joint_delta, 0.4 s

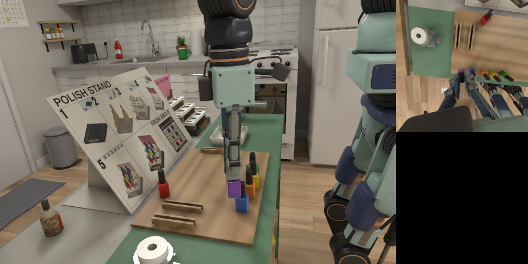R joints -50 48 6 86 -7 46 37, 365 463 134, 1 1 -100, 36 -93 -1, 14. Torso joints 442. Base. Camera 271 905 376, 31 -88 -35, -95 -30 -8

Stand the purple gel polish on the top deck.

R566408498542516553460494 B500500500
